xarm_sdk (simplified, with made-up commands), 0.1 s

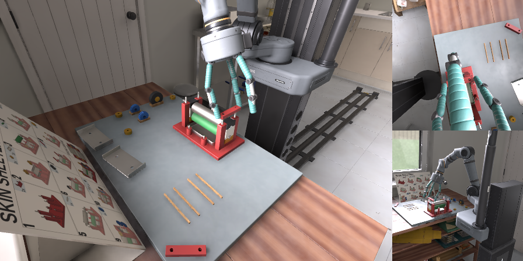R 495 169 167, -2 42 -91, 85 49 20, 93. Base. Camera 914 474 467, -54 -60 -60, -76 65 3
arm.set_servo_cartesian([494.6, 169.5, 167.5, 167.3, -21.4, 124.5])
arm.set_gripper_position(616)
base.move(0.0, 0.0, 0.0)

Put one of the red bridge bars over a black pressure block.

arm.set_servo_cartesian([494.5, 169.6, 162.9, 167.3, -21.3, 124.5])
arm.set_gripper_position(534)
base.move(0.1, 0.0, 0.0)
